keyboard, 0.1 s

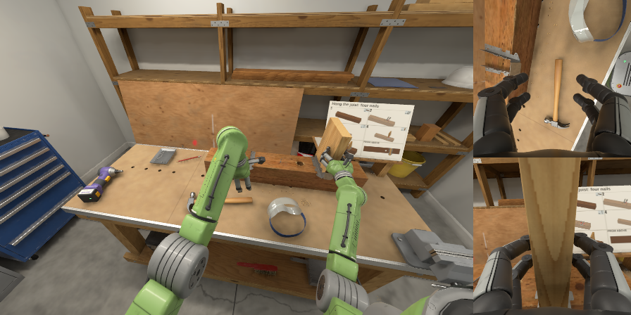R 451 453 607, 18 -4 98, 98 1 -18, 31, tips 19 -23 145, 18 24 145, -18 23 145, -18 -23 145. L 29 477 465, 17 92 35, 6 35 -94, 76, tips 18 46 147, 18 -46 147, -18 -46 147, -18 46 147. Base. Camera 707, 0 62 78, 100 0 0

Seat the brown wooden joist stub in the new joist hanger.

R> s1 x15
